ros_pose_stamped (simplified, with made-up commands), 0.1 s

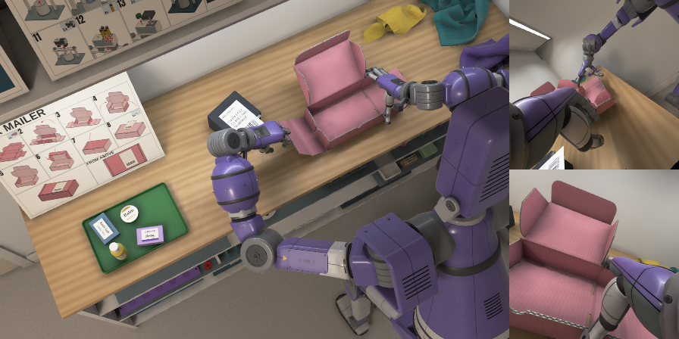R 524 -105 43, 8 24 -97, 99 -11 5, 96, tips 15 -37 106, 21 130 107, 4 131 108, -13 131 105. L 515 240 76, 1 -27 -96, -4 96 -27, 26, tips 15 -26 125, 24 -67 125, 6 -67 125, -10 -40 66. Base. Camera 42 575 1367, 32 -18 -93, -47 -89 1
right_pose: {position: {x: 0.5236, y: -0.1045, z: 0.0425}, orientation: {x: -0.737, y: -0.664, z: -0.110, w: 0.063}}
right_gripper: {position: 0.0960}
right_thumb: {thumb_x: 0.0150, thumb_y: -0.0366, thumb_z: 0.1059}
right_index: {index_x: 0.0210, index_y: 0.1299, index_z: 0.1067}
right_middle: {middle_x: 0.0038, middle_y: 0.1306, middle_z: 0.1085}
right_ring: {ring_x: -0.0126, ring_y: 0.1313, ring_z: 0.1045}
left_pose: {position: {x: 0.5150, y: 0.2404, z: 0.0763}, orientation: {x: 0.020, y: -0.990, z: 0.138, w: 0.000}}
left_gripper: {position: 0.0258}
left_thumb: {thumb_x: 0.0146, thumb_y: -0.0264, thumb_z: 0.1245}
left_index: {index_x: 0.0236, index_y: -0.0669, index_z: 0.1253}
left_middle: {middle_x: 0.0062, middle_y: -0.0674, middle_z: 0.1249}
left_ring: {ring_x: -0.0103, ring_y: -0.0400, ring_z: 0.0664}
base: {forward: 0.0000, left: 0.0000, turn_left: 0.000}

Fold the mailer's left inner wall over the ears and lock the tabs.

right_pose: {position: {x: 0.5253, y: -0.1049, z: 0.0366}, orientation: {x: -0.737, y: -0.664, z: -0.109, w: 0.059}}
right_thumb: {thumb_x: 0.0152, thumb_y: -0.0343, thumb_z: 0.1075}
right_index: {index_x: 0.0210, index_y: 0.1261, index_z: 0.1093}
right_middle: {middle_x: 0.0043, middle_y: 0.1301, middle_z: 0.1084}
right_ring: {ring_x: -0.0120, ring_y: 0.1302, ring_z: 0.1049}
left_pose: {position: {x: 0.5158, y: 0.2398, z: 0.0721}, orientation: {x: 0.020, y: -0.990, z: 0.137, w: 0.000}}
left_gripper: {position: 0.0263}
left_thumb: {thumb_x: 0.0147, thumb_y: -0.0260, thumb_z: 0.1246}
left_index: {index_x: 0.0236, index_y: -0.0671, index_z: 0.1254}
left_middle: {middle_x: 0.0062, middle_y: -0.0676, middle_z: 0.1249}
left_ring: {ring_x: -0.0103, ring_y: -0.0400, ring_z: 0.0665}
